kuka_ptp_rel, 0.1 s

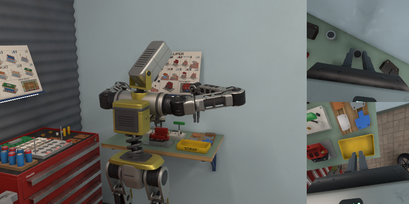R joints 113 70 -100 137 -83 89 -116, 322 -237 181, 14 1 -99, 4 -100 0, 9. L joints 96 20 -123 87 -123 60 -79, 584 130 41, 56 17 -81, 29 -96 0, 26. Torso joints 475. Base. Camera -1371 -723 651, 89 41 -20, 41 -91 -1

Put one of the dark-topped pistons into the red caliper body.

R: GRIP(9.3)
L: PTP_REL {A1 1.48, A2 0.70, A3 0.60, A4 3.45, A5 0.79, A6 1.41, A7 0.43}
L: GRIP(0.0)
